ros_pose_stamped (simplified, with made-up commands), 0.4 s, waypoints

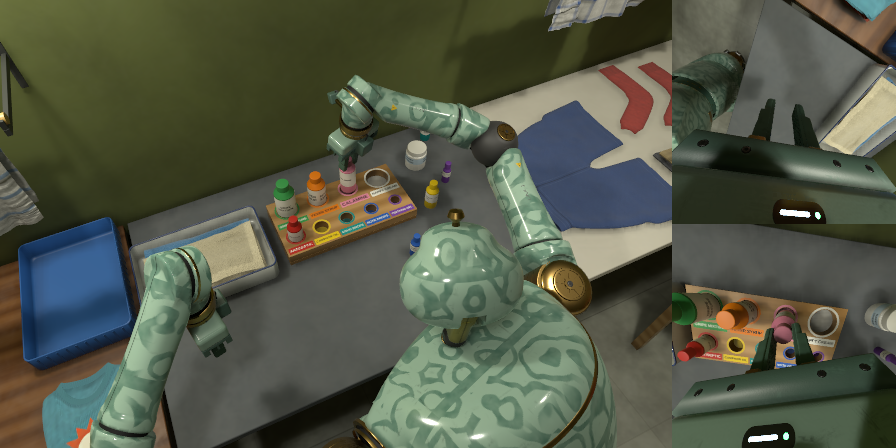R 688 -187 135, 20 0 -98, 9 -100 2, 23. L 480 285 191, 1 0 -100, 100 -6 1, 25. Base. Camera 63 326 967, 48 -36 -80, -64 -77 -4
right_pose: {position: {x: 0.6883, y: -0.1869, z: 0.1354}, orientation: {x: 0.994, y: 0.043, z: 0.101, w: 0.005}}
right_gripper: {position: 0.0227}
left_pose: {position: {x: 0.4804, y: 0.2852, z: 0.1908}, orientation: {x: 0.729, y: 0.684, z: 0.002, w: 0.002}}
left_gripper: {position: 0.0253}
base: {forward: 0.0000, left: 0.0000, turn_left: 0.000}

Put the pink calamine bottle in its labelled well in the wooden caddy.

right_pose: {position: {x: 0.6903, y: -0.1874, z: 0.1345}, orientation: {x: 0.994, y: 0.043, z: 0.101, w: 0.004}}
right_gripper: {position: 0.0180}
left_pose: {position: {x: 0.4803, y: 0.2852, z: 0.1909}, orientation: {x: 0.729, y: 0.685, z: 0.002, w: 0.002}}
base: {forward: 0.0001, left: -0.0002, turn_left: 0.000}
